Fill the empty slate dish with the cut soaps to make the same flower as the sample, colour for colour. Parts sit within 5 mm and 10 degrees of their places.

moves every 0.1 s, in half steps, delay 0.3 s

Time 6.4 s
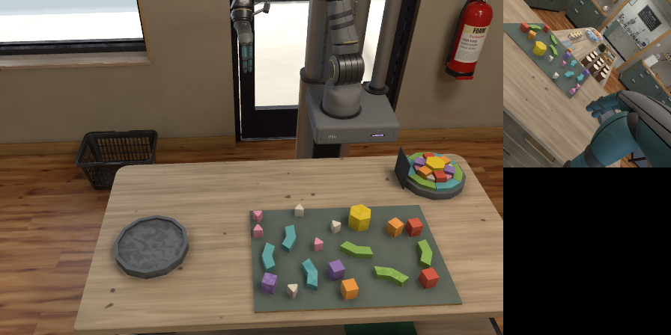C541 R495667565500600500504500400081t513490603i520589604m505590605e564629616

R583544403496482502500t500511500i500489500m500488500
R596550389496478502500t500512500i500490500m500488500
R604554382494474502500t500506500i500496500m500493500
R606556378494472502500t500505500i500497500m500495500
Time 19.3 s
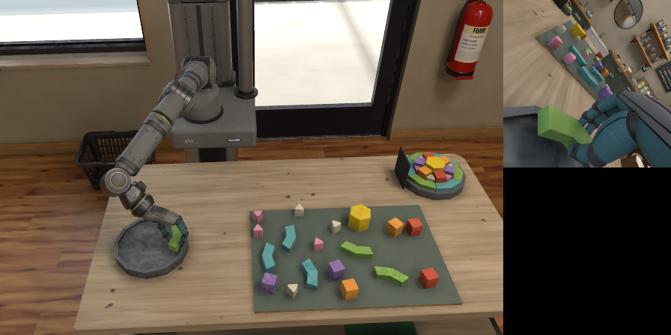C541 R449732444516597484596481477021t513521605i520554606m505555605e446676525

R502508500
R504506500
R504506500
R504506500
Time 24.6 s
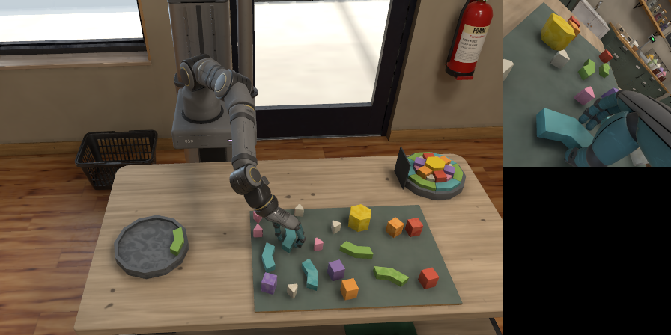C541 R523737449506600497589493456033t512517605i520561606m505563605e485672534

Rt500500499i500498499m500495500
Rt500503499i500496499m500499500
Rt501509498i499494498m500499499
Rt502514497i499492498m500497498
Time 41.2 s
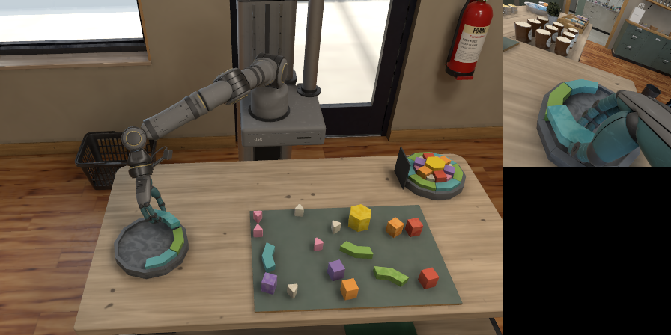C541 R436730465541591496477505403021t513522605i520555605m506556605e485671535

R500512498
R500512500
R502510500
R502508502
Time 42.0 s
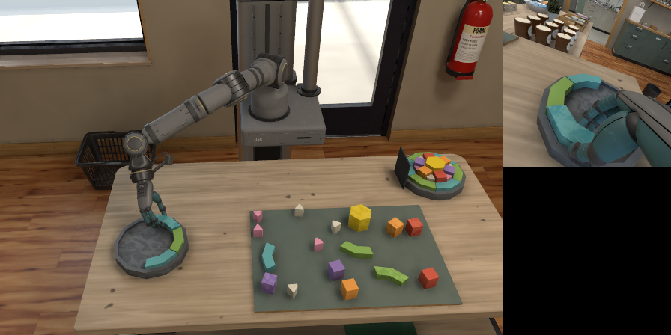C541 R436734465540591496477505403021t513522605i520555605m506556605e484673534

hold
hold
Rt500509498i500496499m500495498
Rt500503500i500499500m500499500
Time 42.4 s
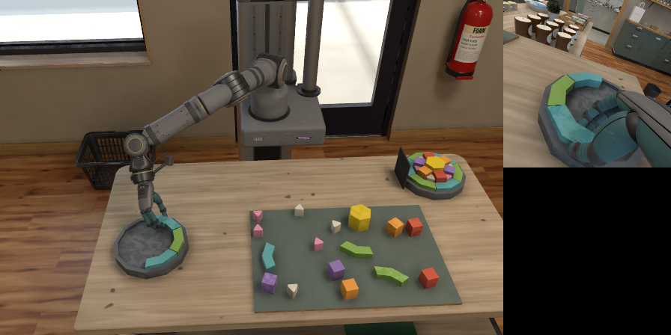C541 R436735465540591496477505403021t513523605i520556605m506556605e485673534

Rt500499500i500501500m500501500
Rt500499500i500501500m500501500
Rt500498500i500502500m500502500
R502496500t500497500i500502500m500502500
R504480500t500493500i500506500m500507500
R510462498500500502500t500492500i500507500m500507500
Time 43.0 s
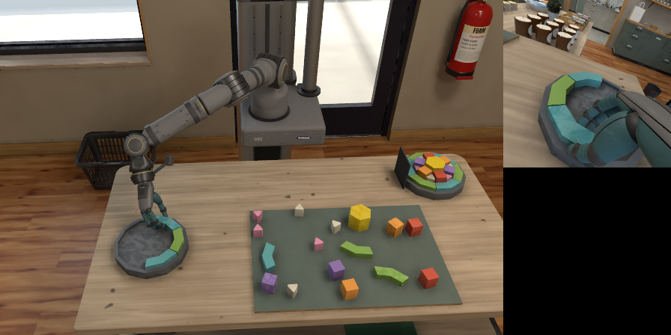C541 R436735465540591496477505403024t512521605i520557605m506557606e485673534

R542452494500498504500t500495500e548460492
R581456487500498506500
R625468479500496508500
R651480474500496510500
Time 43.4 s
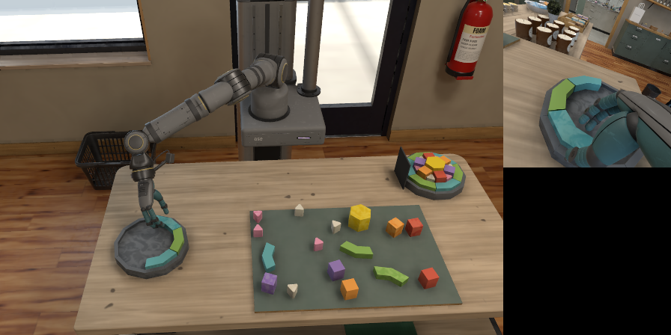C541 R438731465540592496477505403038t512514605i520564605m506564606e487670534

R665492473499494514500e632440507
R669498471499494516500e631452517
R671500471499494516500e625462525
R671500471499494516500e615468533
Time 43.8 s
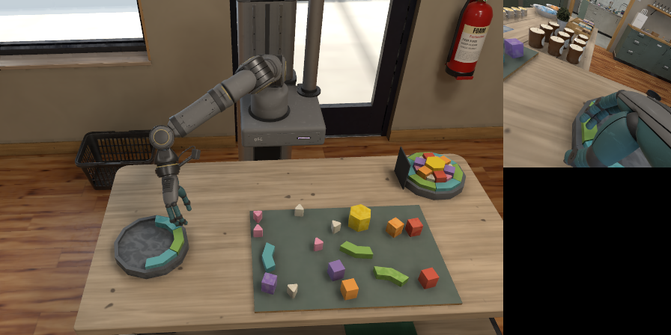C541 R457727461536593495479503402039t512514605i520565605m506565606e501661533

R671500471499494518500e609476538
R669500473499494520500e602486540
R671500471499494520500e596496542
R671500473497492518500e592508540
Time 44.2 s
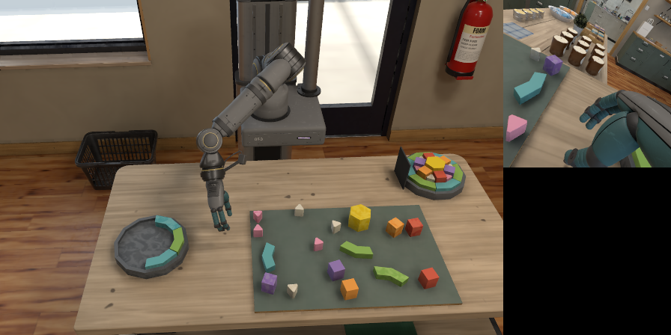C541 R486727456527596496482501402039t512514605i520565605m506565606e523654537

R671500471497492518500e589520538
R669500471497492518500e587534534
R671500471497494518500e585548531
R669500471495494516500e581562527
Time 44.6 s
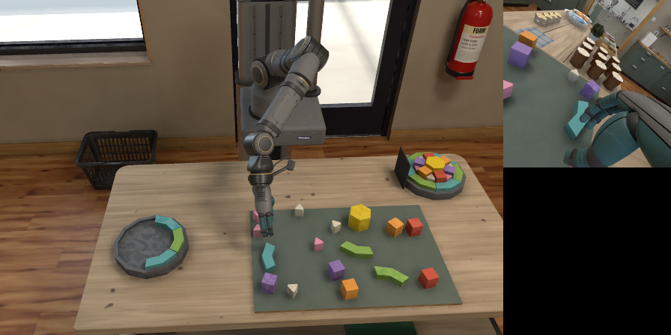C541 R514727452516599496486498401039t512514605i520565605m506565606e539652543

R661502475495494514500e571570523
R649502476496496512500
R627502479498496508500
R607502482498498506500
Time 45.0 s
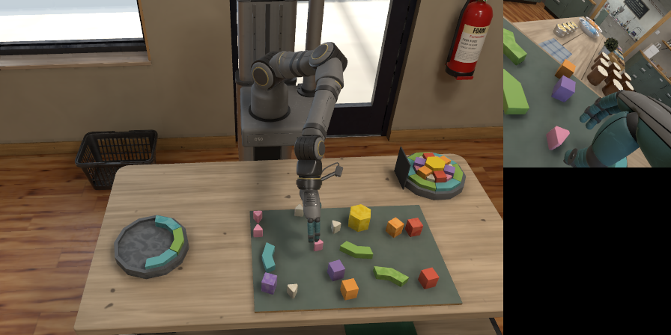C541 R546727446504600494490495401039t512514605i520565605m506565606e557662550

R579502487
R556500490
R530500495
R512498496500500500500
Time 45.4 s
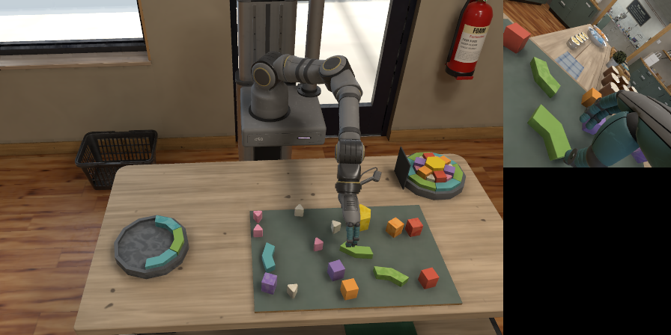C541 R564728443500600493492493401039t512514605i520565605m506565606e562670550

hold
hold
hold
hold
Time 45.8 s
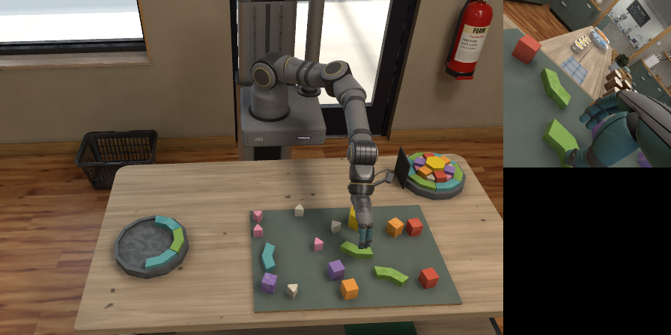C541 R570728442500600493492493401039t512514605i520565605m506565606e562674550

hold
R496498500
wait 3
R502510494
R506522490500498500500
R506538488
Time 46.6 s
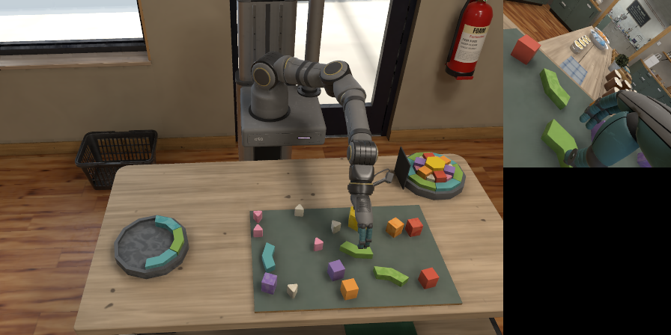C541 R569728442500600493492493401039t512514605i520565605m506565606e562674549

R504546492
R500544496
R500536500
R500520500
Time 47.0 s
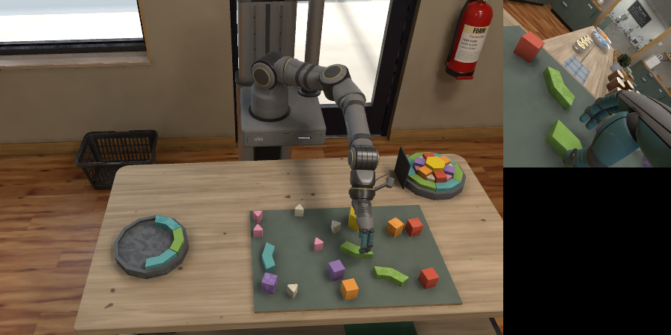C541 R571732441499600493493493400039t512514605i520565605m506565606e561676548

R498510500
hold
hold
hold
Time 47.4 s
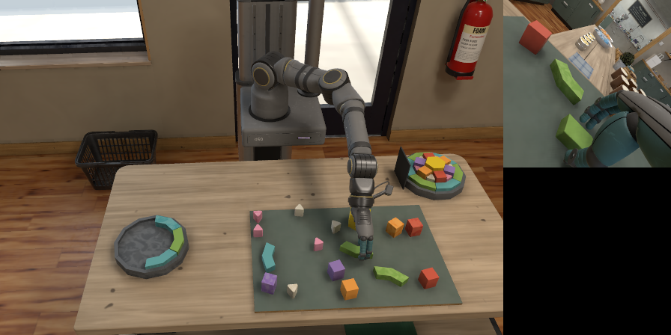C541 R571737440499600493493493400039t512514605i520565605m506565606e561679547

Rt500505500i500497500m500496500
R500498500t500507500i500495500m500494500
Rt500507500i500495500
Rt500506500i500495500m500494500
Rt500505500i500495500m500494500
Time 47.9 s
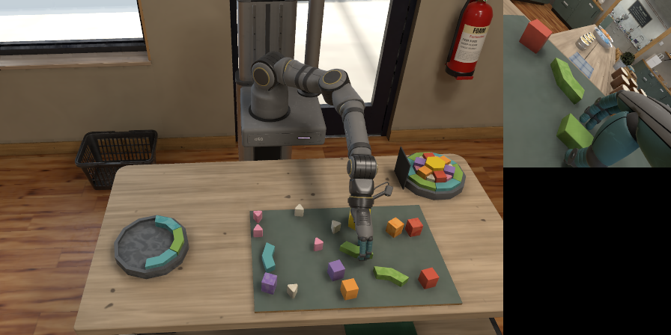C541 R571738440500600493493493400033t512517605i520563605m506562606e561680547

Rt500505500i500495500m500494500
Rt500500499i500495500m500499499
Rt500503499i500499500m500497499
Rt501508498i500498499m499495498
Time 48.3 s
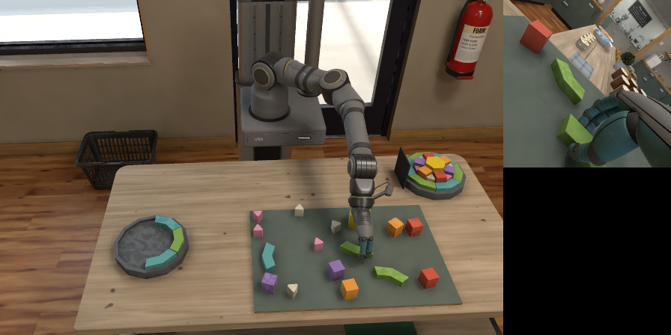C541 R571738440500600493493493400023t513522605i520558605m506557606e561680547

R498500500t501513497i499496499m499493498
Rt501515496i499494498m499493497
hold
hold
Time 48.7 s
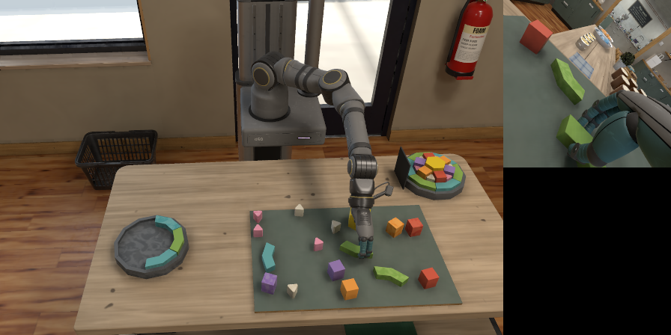C541 R571738440500600493493493400022t513522605i520556605m506556606e561680547

R498478500m500493498
R492456500
R462438498e496466504
R424436495500502500500e488456502
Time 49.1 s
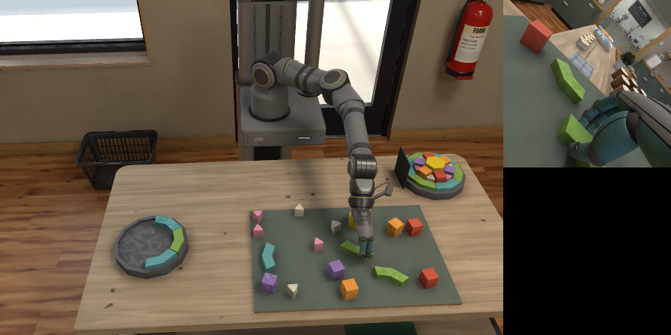C541 R571738440500600493493493400021t513523604i520556605m505556605e561680547

R378450491500504500500e476452491
R346468488500506500500e463450482
R328484487500508500500e451456472
R322492485500508500500e439462465
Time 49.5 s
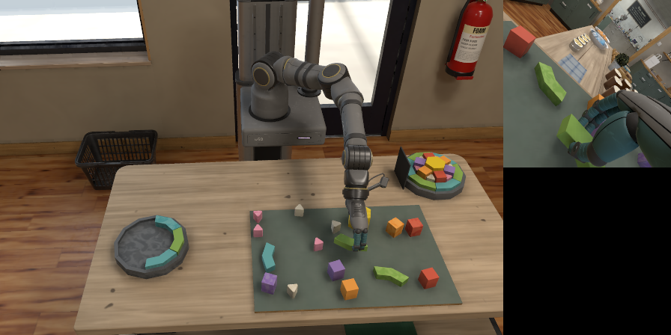C541 R564729440499600493493493401021t513523604i520556605m505556606e561675547

R322496487500508500500e434470461
R320496487500508500500e428480459
R320496487500510500500
R322498487500510500500
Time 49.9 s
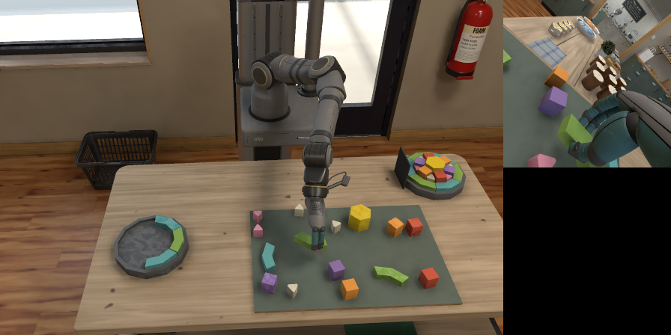C541 R536726438499600493488493401021t513523604i520556605m505556606e553667543

R322496487498510500500
R324498487498508500500e402514460
R332496487498506500500e401524464
R342498490500506500500
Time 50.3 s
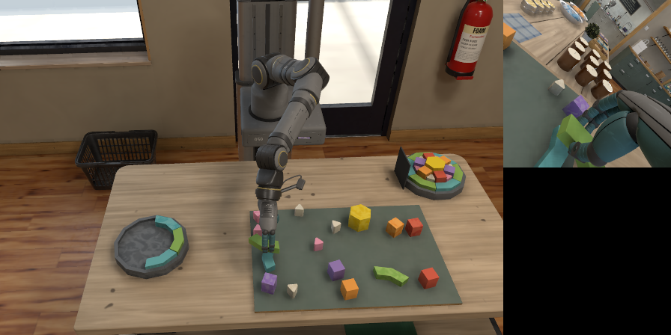C541 R506725435499600493483493402021t513523604i520556605m505556606e540664536

R364496490
R386498493500504500500
R414498494
R438498495
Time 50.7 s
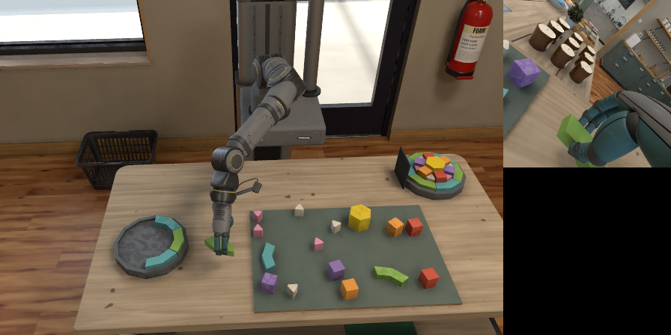C541 R479725433499600493479493402021t513523604i520556605m505556606e523668530

R464498497
hold
hold
hold
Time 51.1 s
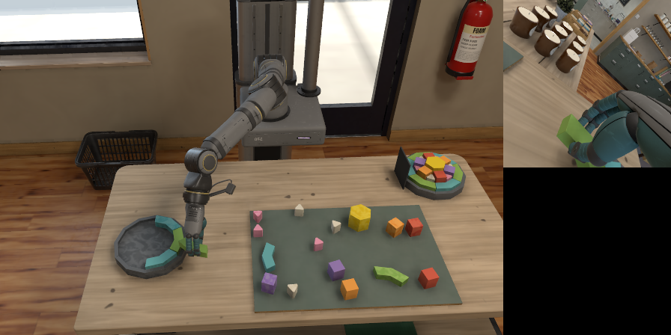C541 R464725432499600493478493403021t513523604i520556605m505556606e510672528

hold
hold
hold
R502500500t500513497
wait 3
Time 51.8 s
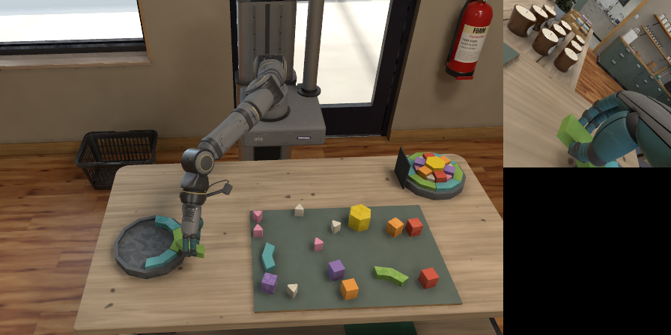C541 R463725432499600493478493403021t513523604i520556605m505556606e508673528

hold
B500496500
B500485500
B500470500
R492500502 B500455500
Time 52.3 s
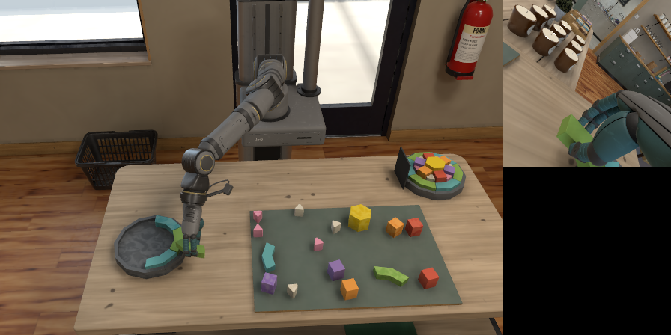C541 R464725432499600493478493403021t512523605i520556605m505556606e508673527

B500445500
B500441500
B500443500
B500451500
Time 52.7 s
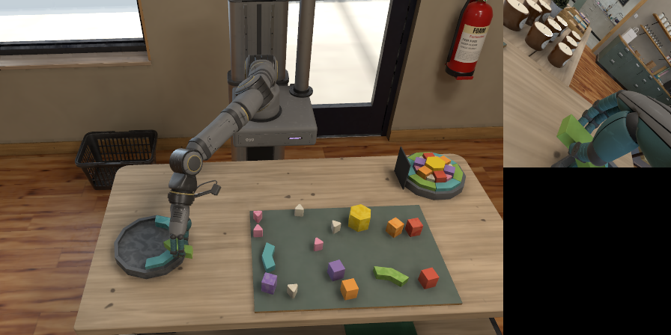C541 R453725431499600493478493403021t512523605i520556605m505556606e497673527

B500464500
B500480500
hold
hold
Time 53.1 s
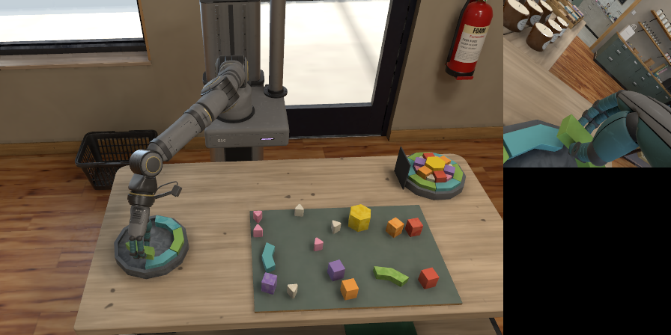C541 R429725431499600493478493403021t512523605i520556605m505556606e475673526

hold
hold
R498502500
R500514500
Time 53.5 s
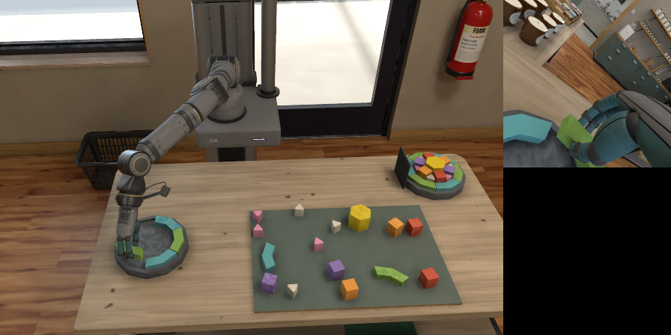C541 R425725430499600493478493403021t512523605i520556605m505556606e470673526

R500526498
R498526500
hold
hold
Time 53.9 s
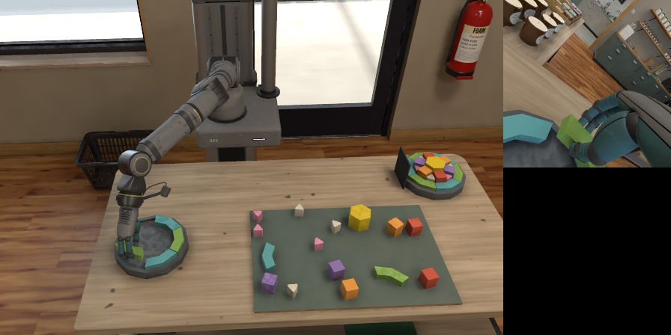C541 R425726430499600493478493403021t512523605i520556605m505556606e470674526

R500500500
hold
hold
hold
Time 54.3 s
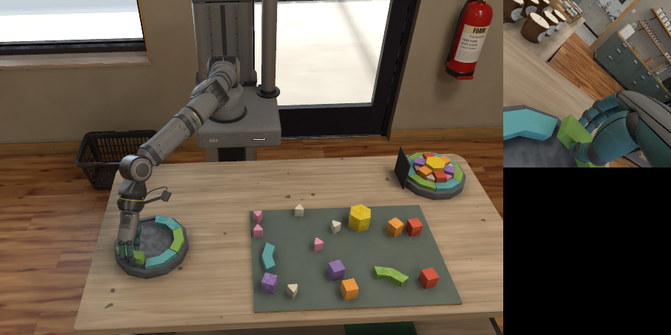C541 R425729430499600493478493403021t512523605i520556605m505556606e470674526

R502502502502502504500
R502504502502504506500
R502506502
R502506500502502502500
R500508500
R500512500
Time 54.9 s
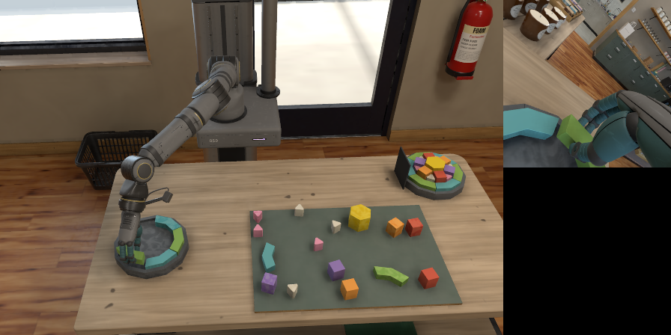C541 R425729430497600493477493403021t512523605i520556605m505556606e471675525

R502512500
R502514500
R502512500
R500512500
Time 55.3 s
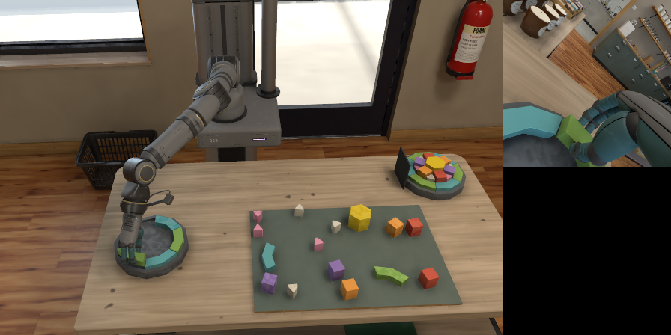C541 R425731430496600494477494403021t512523605i520556605m505556606e471675525

R500512500
R500512500
R500510498
R498508498
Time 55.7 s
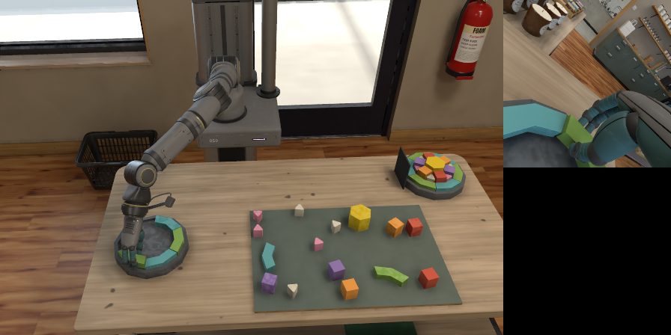C541 R426734430496600494477494403021t512523605i520556605m505556606e471676525

hold
hold
R500500500
hold
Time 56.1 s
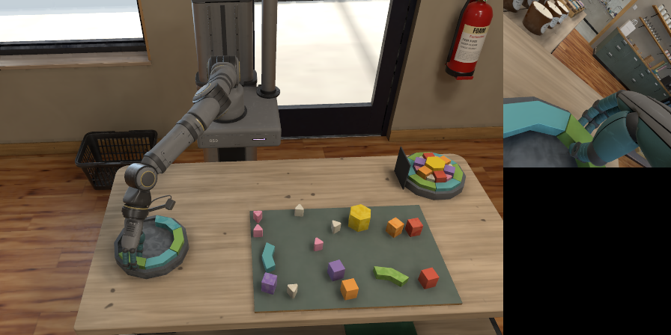C541 R426735430496600494477494403021t512523605i520556605m505556606e471677525

hold
R500502500
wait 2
Rt501509498i499496499m500495498
Rt500503500i500499500m500498500
Rt500499500i500501500m500501500
Rt500499500i500502500m500502500
Rt500498500i500502500m500502500
R500498500t500498500i500503500m500503500
R502480500t500493500i500506500m500507500
R510462498500502498500t501493499i500507500m500510499
R540452494498506492500i500505500m500506499
R579456487499512486500t501497500
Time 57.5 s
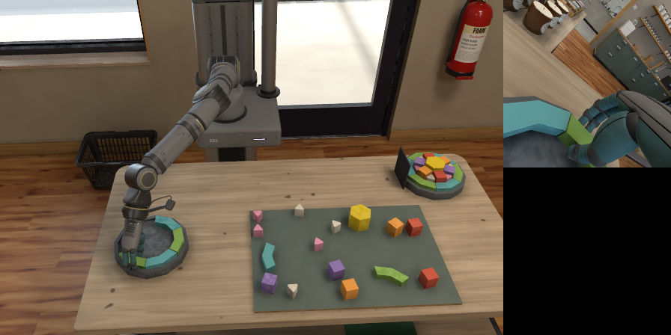C541 R426735430496600494477494403027t512520605i520559605m505558606e471678525

R619466479495522476500
R645480476495530470500m500499500e582492507
R659488475491536464500e590500510
R663496475490538462500
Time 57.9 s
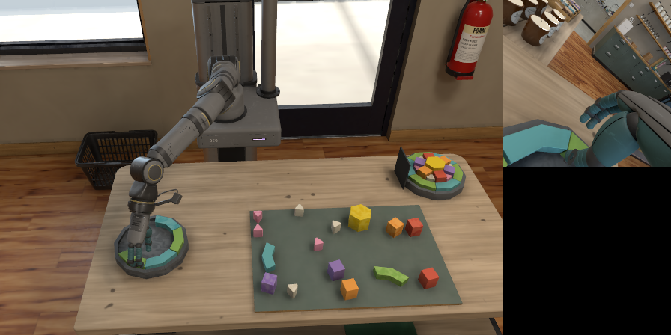C541 R434728428501600493472494404040t513513604i520565605m506566605e474674525

R657498476487536463500
R645500478487532467500
R625500483489526476500
R605500484491520482500
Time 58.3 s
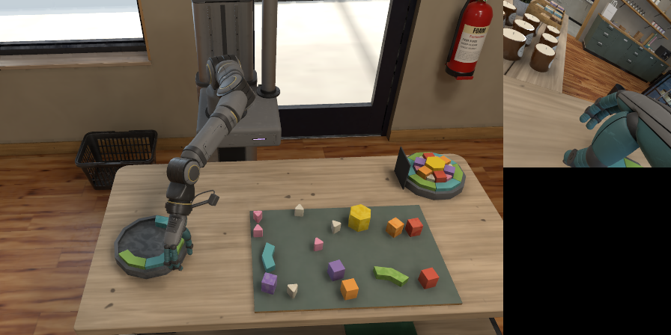C541 R461726424519597486452497412040t513513605i520565605m506565605e488673527

R581498489494512488500
R556498490496508492500
R532498495
hold
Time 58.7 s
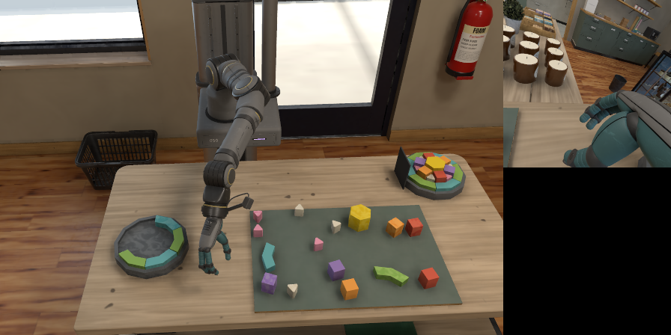C541 R482726421530593477440500420040t513513605i520565605m505565605e498675530

hold
hold
hold
hold
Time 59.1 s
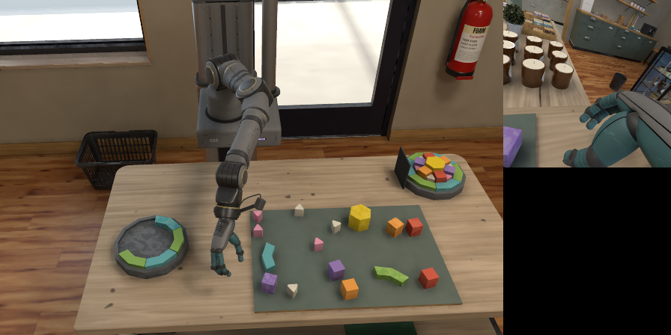C541 R488726420532592475438500422040t513513605i520565605m506565605e501676530

hold
R498498500
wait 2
B500502500
B500509500
B500519500
B500530500
B500539500
